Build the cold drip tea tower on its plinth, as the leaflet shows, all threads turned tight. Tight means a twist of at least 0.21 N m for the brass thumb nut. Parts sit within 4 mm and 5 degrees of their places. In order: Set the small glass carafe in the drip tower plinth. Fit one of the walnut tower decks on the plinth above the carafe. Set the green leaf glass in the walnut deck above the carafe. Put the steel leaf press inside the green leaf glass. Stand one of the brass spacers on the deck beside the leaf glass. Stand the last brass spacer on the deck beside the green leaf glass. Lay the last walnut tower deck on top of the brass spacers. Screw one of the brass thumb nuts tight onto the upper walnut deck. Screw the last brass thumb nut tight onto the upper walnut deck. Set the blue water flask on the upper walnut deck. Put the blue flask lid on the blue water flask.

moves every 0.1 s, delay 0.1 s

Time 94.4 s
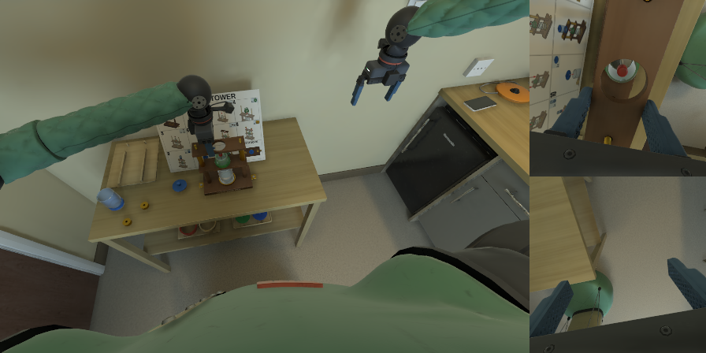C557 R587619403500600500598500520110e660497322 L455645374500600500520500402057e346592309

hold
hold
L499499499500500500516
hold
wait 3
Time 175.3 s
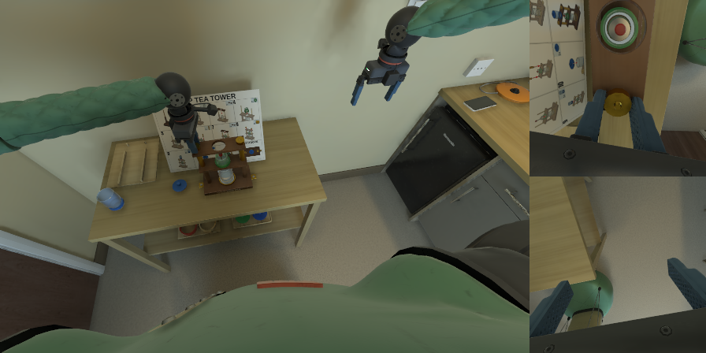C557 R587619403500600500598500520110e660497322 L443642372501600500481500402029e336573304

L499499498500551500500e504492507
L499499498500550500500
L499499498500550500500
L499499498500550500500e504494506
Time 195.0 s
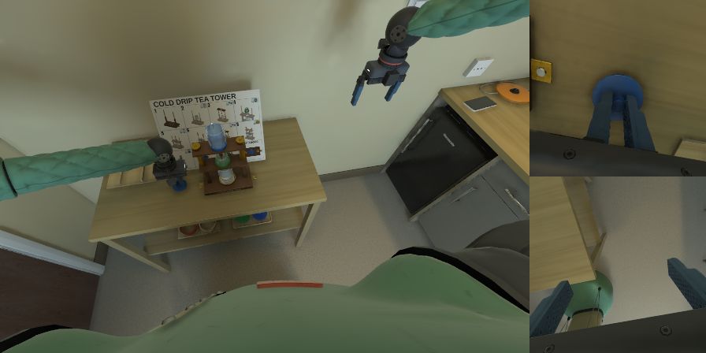C557 R588619403500600500598500520110e660497322 L412697369500600499402499481014e330588289

L500476499
L499463499e495484501
L499453498e493479500
L501448499e494479500
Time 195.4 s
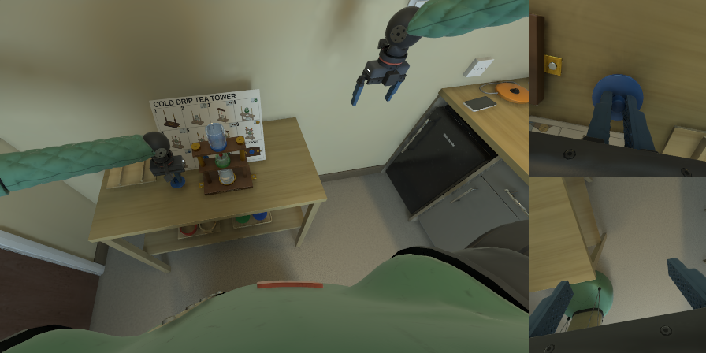C557 R588619403500600500598500520110e660497322 L412685369500600500402500481014e327581287

L502447499e495481500
L505448500e497481503
L510450500e500481508
L516449502500502500500
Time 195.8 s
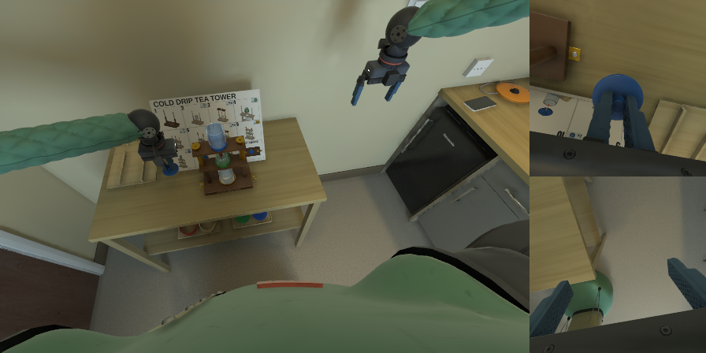C557 R588619403500600500598500520110e660497322 L414663369500600500402500481014e324571287

L521451502500505500500
L525455502500506500500
L529456503500506500500
L530458503500505500500e515486526
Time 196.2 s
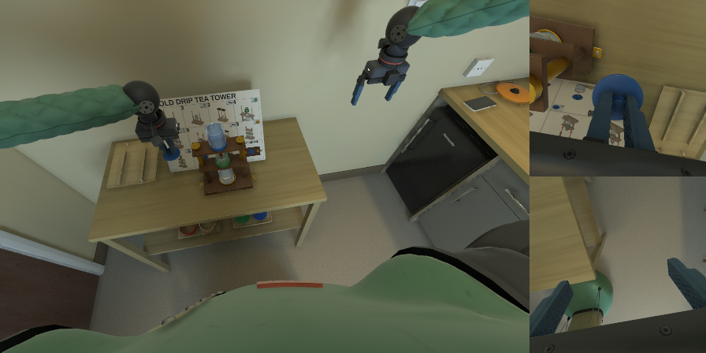C557 R588619403500600500598500520110e660497322 L424642371499600500401499488014e327564294

L530458503500505499500e516484526
L531457503500505499500e518485527
L530459503500505500500e520486528
L531463503500505500500e522486529
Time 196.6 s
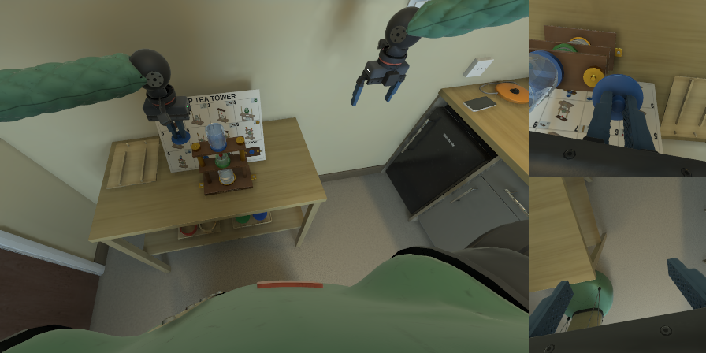C557 R587619403500600500598500520110e660497322 L438624373500600500400500495014e333557304

L531469503500505500500
L533480503500505500500
L535490503500504499500
L530500503500503499500
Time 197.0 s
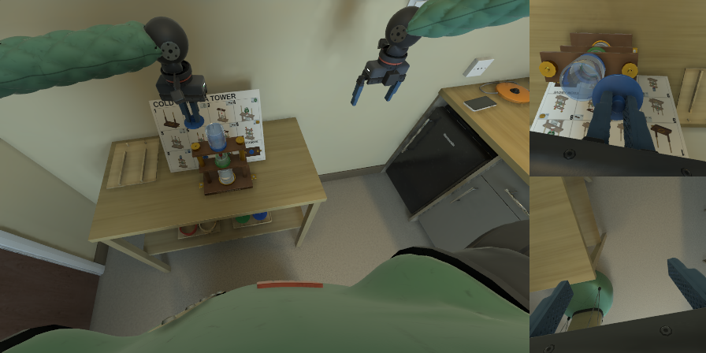C557 R587619403500600500598500520110e660497322 L452613375499600500400499503014e343553315

L522507502500503500500
L512512500
L504514499
L501509498e503505503
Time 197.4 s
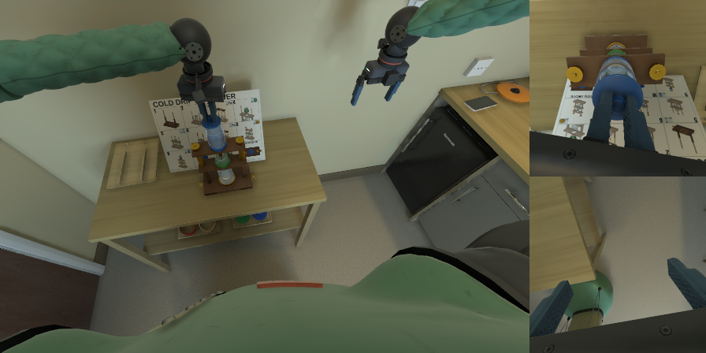C557 R587619403500600500598500520110e659497321 L461617376499600500400499506014e347556320

hold
hold
hold
L499498499503500500500
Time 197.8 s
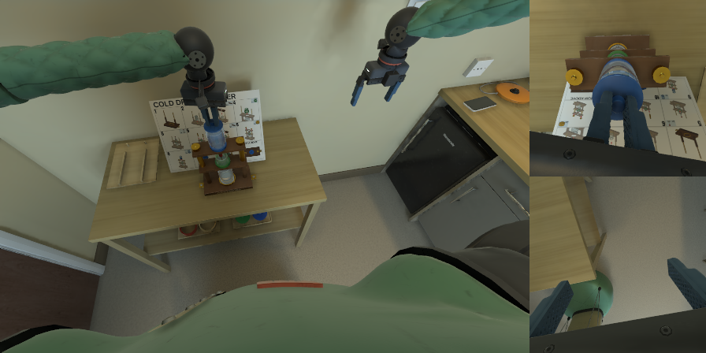C557 R587619403500600500598500520110e660497322 L461619376500600500400500506014e348556320

L498497500506501500500
hold
L499498498502500500500
hold
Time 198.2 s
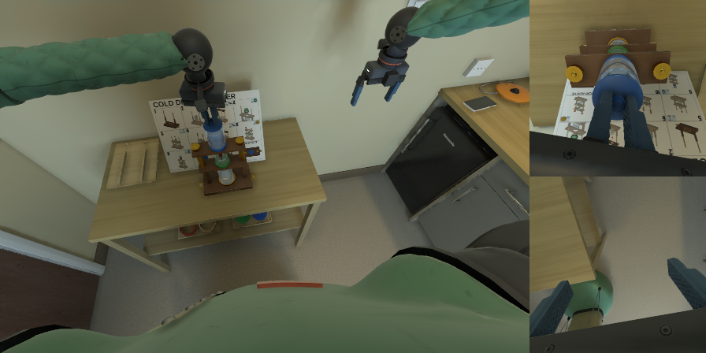C557 R587619403500600500598500520110e660497322 L461618376500600505400499507014e346556319

hold
hold
L499501499
L499504499
